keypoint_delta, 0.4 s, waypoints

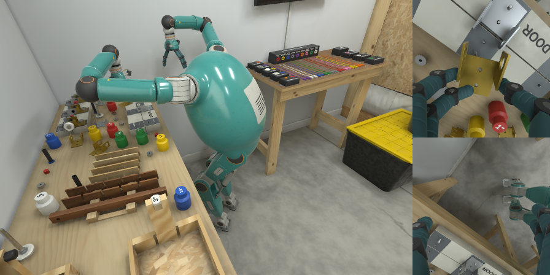R -226 382 1348, -1 100 0, 92 0 -40, 126, tips 0 -75 146, 12 74 147, -12 74 147. L -467 454 1048, -1 100 0, 83 1 -56, 37, tips 0 28 145, 12 -34 147, -12 -17 144. Base. Camera 1443, -4 57 82, 100 7 0

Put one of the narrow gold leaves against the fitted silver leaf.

R500500500 L518515531477500496525500503t500487496i500521495m500500500 B500500500
